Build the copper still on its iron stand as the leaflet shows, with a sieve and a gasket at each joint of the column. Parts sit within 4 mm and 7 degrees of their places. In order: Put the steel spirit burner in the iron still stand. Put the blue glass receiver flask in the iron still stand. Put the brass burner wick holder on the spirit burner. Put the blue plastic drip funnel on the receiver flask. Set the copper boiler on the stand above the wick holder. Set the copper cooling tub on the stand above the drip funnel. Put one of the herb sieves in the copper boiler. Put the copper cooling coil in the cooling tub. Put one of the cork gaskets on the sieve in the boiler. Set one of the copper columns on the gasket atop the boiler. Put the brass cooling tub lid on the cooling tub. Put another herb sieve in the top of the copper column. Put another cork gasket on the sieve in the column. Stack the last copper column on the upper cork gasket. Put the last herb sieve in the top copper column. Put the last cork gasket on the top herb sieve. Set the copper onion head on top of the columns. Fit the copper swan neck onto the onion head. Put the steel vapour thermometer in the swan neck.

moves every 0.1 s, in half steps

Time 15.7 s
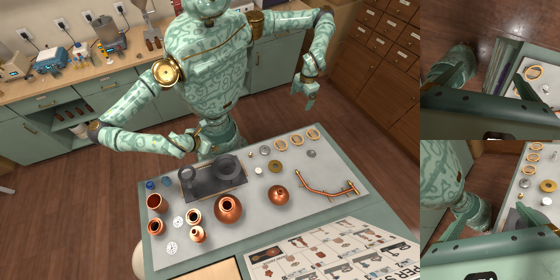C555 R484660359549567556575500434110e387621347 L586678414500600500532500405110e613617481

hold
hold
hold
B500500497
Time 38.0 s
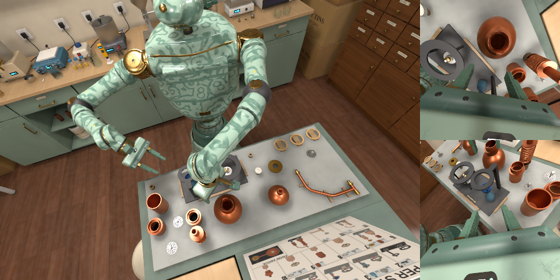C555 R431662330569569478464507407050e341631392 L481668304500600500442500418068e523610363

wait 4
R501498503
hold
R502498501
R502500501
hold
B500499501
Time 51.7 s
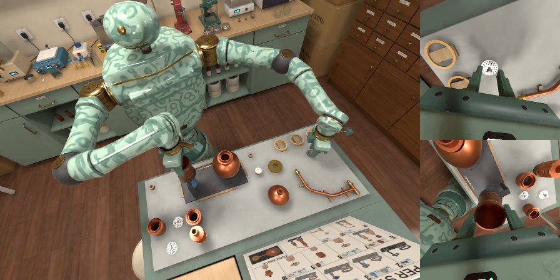C555 R456649323499600501504501400059e387609306 L587693352500600500476500403032e558620416

hold
hold
R499498502
L500498500
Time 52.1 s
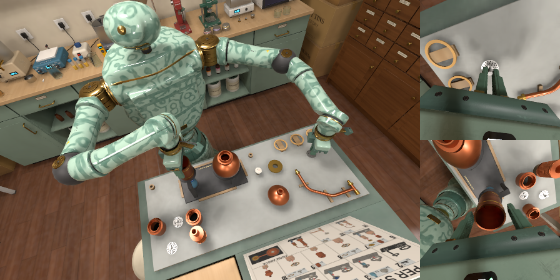C555 R456649323499600501503501400074e387609306 L587693352500600500476500403011e558620416

hold
R499498502
R499474502 L499490502
R498442499 L497476501
R502432480 L485458498
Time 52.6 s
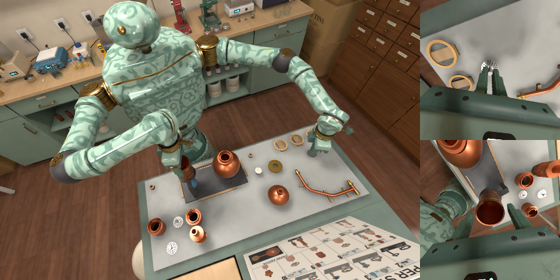C555 R456644323499600501504501400074e388605306 L587691351500600500476500403011e558619416

R506442456 L466442495
R514466425 L442436489
R517486404 L422440484
R519506392 L411442483
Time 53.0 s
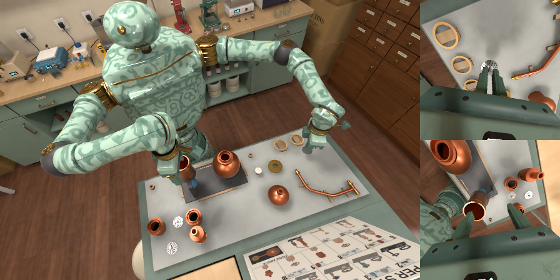C555 R459636309499600501504501400074e389597307 L577679349501600500476500403011e559612419

R518520389 L408442481
R519538396 L408442481
R516552401e536534502 L407442483
R516566406497502498500e540542502 L407440483499500502500
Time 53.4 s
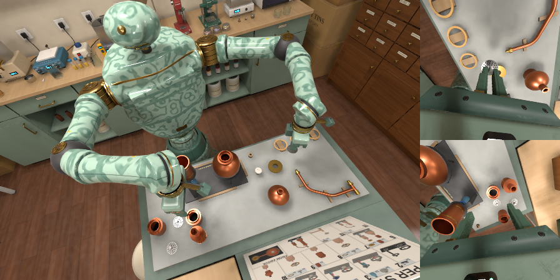C555 R463642288499600502504502400074e395600308 L558667345501600500476500403011e558607418

R515572415 L407440483
R513564432 L407440483
R510554446 L405440482
R505534466 L405444482
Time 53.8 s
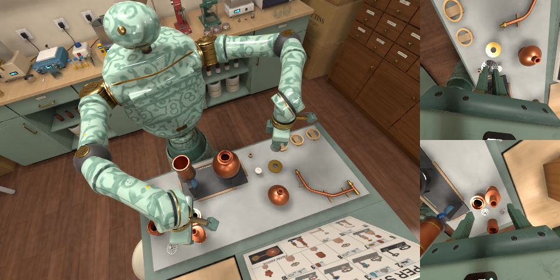C555 R466655273500600501503501400074e405607310 L539655341501600499476500403011e556601412

L405448482
L402458482
L396468481499500502500
L395484478
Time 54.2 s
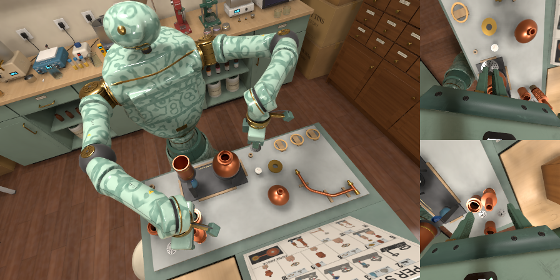C555 R467657271500600500503500400074e406608311 L519646337501600500477500403011e550596403

L397498479
L411510483
L432514487
L461510492
